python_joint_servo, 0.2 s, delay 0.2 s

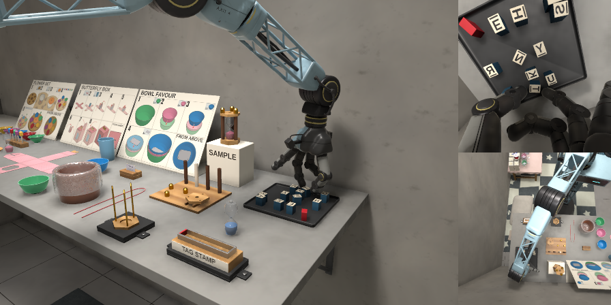R joints 21 76 9 49 -7 56 -90, 918 -252 43, 0 5 -100, 26 96 5, 28, tips 0 -27 176, 30 126 156, 0 25 178, -30 -25 119. Torso joints 617. Base. Camera 88 -767 423, 67 69 -29, 71 -70 -1
arm.servo_j([0.366, 1.328, 0.160, 0.853, -0.127, 0.982, -1.564])
arm.gripper.move(0.028)
arm.move_thumb(0.000, -0.027, 0.176)
arm.move_index(0.030, 0.126, 0.156)
arm.move_middle(0.000, 0.025, 0.178)
arm.move_ring(-0.030, -0.025, 0.119)
torso.move(0.617)
base.move(0.000, 0.000, 0.000)

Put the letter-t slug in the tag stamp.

arm.servo_j([0.368, 1.323, 0.159, 0.882, -0.127, 0.957, -1.561])
arm.move_middle(0.000, 0.024, 0.178)
